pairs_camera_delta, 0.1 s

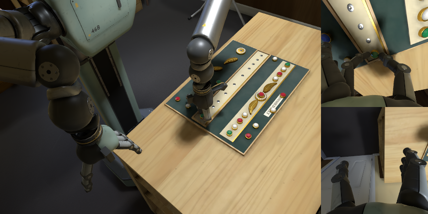R -125 146 627, 15 61 78, 69 -63 36, 126, tips 0 -75 145, 23 74 147, 0 74 147, -23 74 147. L 162 29 951, 15 60 78, 29 73 -62, 19, tips 0 20 144, 23 -97 133, 0 -17 146, -23 -97 133. Base. Camera 822, -15 -61 -78

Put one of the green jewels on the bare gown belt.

R: position x=+0 y=+0 z=+0 rotation rx=-0.1 ry=+0.0 rz=+0.0 | L: position x=+0 y=+2 z=+3 grip=-3 thumb thumb_x=+0 thumb_y=-1 thumb_z=-1 index index_x=+0 index_y=-1 index_z=-1 middle middle_x=+0 middle_y=+2 middle_z=+0 ring ring_x=+0 ring_y=-1 ring_z=-1 | base forward=+0 left=+0 turn_left=+0.0
